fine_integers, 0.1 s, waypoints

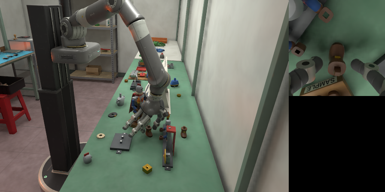R 552 -280 843, -13 5 -99, -75 -66 7, 48, tips 0 -37 176, 30 125 156, 0 35 178, -30 125 156. Camera 639 -1185 1425, -12 91 -41, 99 14 3
55243,-27977,84279,28440,-12925,-2127,4802,0,-3659,17585,3034,12508,15643,0,3473,17820,-3034,12509,15641

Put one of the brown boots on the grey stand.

55164,-27889,84205,28445,-12923,-2185,4061,0,-3209,17585,3034,12515,15640,0,3023,17820,-3034,12515,15640
